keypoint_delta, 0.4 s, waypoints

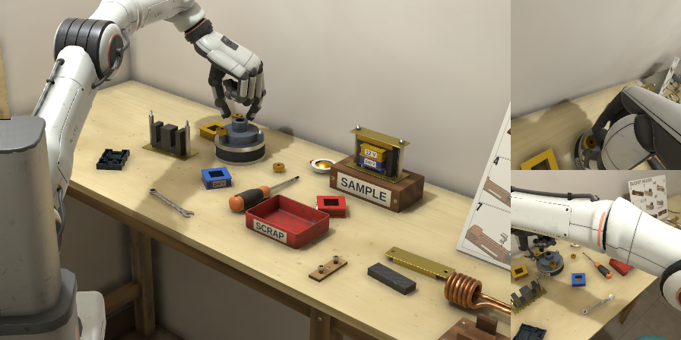R -35 710 1781, 0 100 2, 98 1 -20, 18, tips 22 39 176, 21 95 178, 9 62 103, -14 58 89, -30 55 83. Base. Camera 799, 0 43 90, 100 -1 0

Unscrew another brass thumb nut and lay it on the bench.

R499504501506500503493500492t500500500i500499500m500500502r500500504l500500501 B500500500
